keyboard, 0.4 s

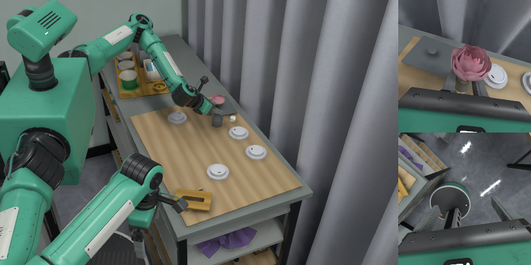R -120 820 620, -1 100 0, -19 0 -98, 110. L 86 993 1389, 68 61 40, 51 0 -86, 30. Base. Camera 1080, 0 63 78, 100 -1 0

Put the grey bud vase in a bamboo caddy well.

L> a1 r11 w1 x15
